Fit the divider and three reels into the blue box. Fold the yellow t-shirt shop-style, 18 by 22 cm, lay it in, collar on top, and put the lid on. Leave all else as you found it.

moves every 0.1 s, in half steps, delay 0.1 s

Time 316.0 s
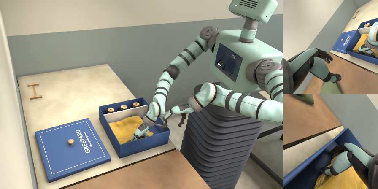C533 R515721479498600500419499442042t513512605i518566606m504566605e555657562 L547657446486599498598514514049t512491605i518430605m503430605e631602401

R498496508m500499500
R497498510503500503500
R497498510505500504500t499501500
R500496508i500499500
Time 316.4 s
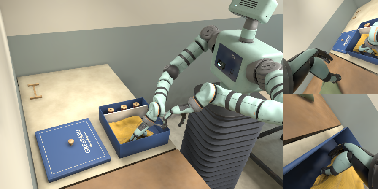C533 R514721481496600504419499442041t514512605i518566606m504565605e555657562 L547657446486599498598514514049t512491605i518430605m503430605e631602401

R500496508503498503500
R497496510505498504500
R497496510503500503500m500499500
R497498510503500503500
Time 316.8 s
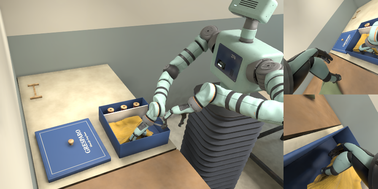C533 R513721482494600507419499441040t513512605i518565606m504565605e554657562 L547657446486599498598514514049t512491605i518430605m503430605e631602401

R500498508503500503500
R500496508503500503500i500499500
R498496508504500501500t500501500
R501498504502500501500
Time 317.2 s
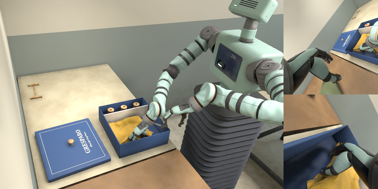C533 R513721484491599510419499441039t513513605i518565606m504564605e554657563 L547657446486599498598514514049t512491605i518430605m503430605e631602401

R501498503m500499500
Ri500499500
Rt500501500
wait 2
Rm500499500
R501498504
hold
Rt500501499
hold
Rt500501500i500499500
R501496503
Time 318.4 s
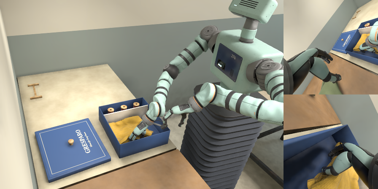C533 R512721484491599511419499441036t513515604i518564606m504563605e554657563 L547657446486599498598514514049t512491605i518430605m503430605e631602401

R501494503
R501492503i500499500
R503490503i500499500m500499500
R503488503
R501488503i500499500
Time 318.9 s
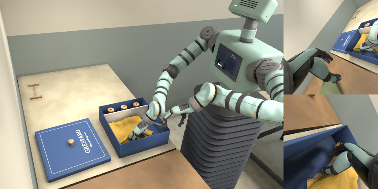C533 R513720484491599511419499441035t513515605i518563606m504562605e554657563 L547657446486599498598514514049t512491605i518430605m503430605e631602401

R499488502t500501500
R501486503m500499500
R501484503
R501484503i500499500
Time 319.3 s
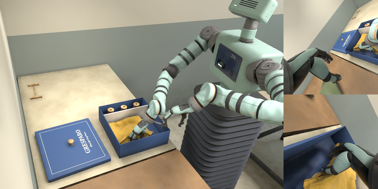C533 R512718484491599511419499441034t513515605i518562606m504562605e553656564 L547657446486599498598514514049t512491605i518430605m503430605e631602401

R501482503
R501480503t499501500
R501480503m500499500
R501478503e491490503
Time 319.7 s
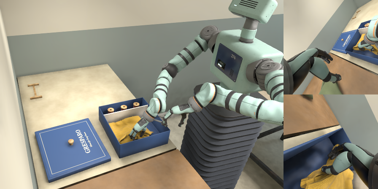C533 R513715484491599511419499441033t513516605i518561606m504561605e553656565 L547657446486599498598514514049t512491605i518430605m503430605e631602401

R501474503498498499500t500501500i500499500
R499470502496498499500m500499500
R499466504496498499500t500499500i500502500m500503500
R499462504494498498500t500493500i500508500m500509500
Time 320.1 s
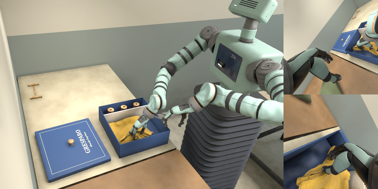C533 R512709484491599509420499440031t513517605i517560606m504560605e551654566 L547657446486599498598514514049t512491605i518430605m503430605e631602401

R498466506496498499500t500487500i500514500m500514500
R499480504498498499500t500487500i500513500m500513500
hold
hold
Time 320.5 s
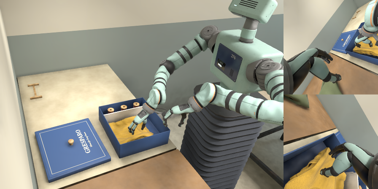C533 R512704484492599507421498439050t512508605i518571606m504571605e549653569 L547657446486599498598514514049t512491605i518430605m503430605e631602401

hold
hold
hold
R499484504
R497472503498498499500
